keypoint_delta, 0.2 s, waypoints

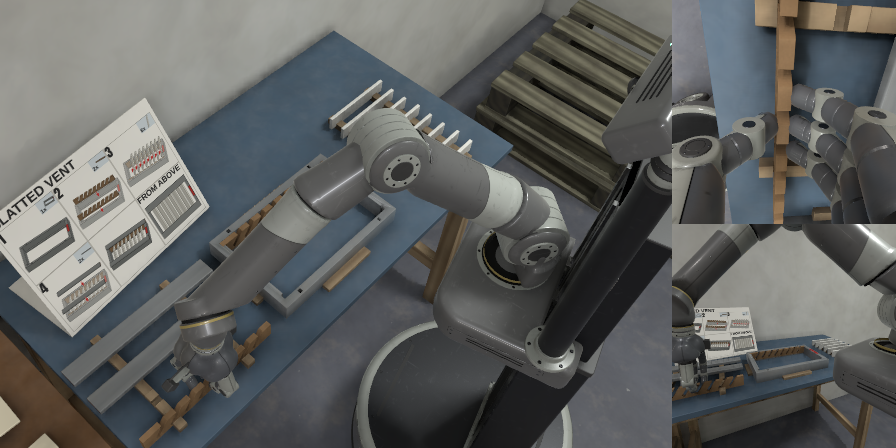R -167 1339 583, -7 100 5, -74 -9 67, 6, tips 0 -17 176, 30 13 178, 0 13 178, -30 13 178. Camera 1392, 5 81 58, 100 -6 0

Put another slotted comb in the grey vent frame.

R500500500495499504505500496t500529485i500486493m500485494r500486494
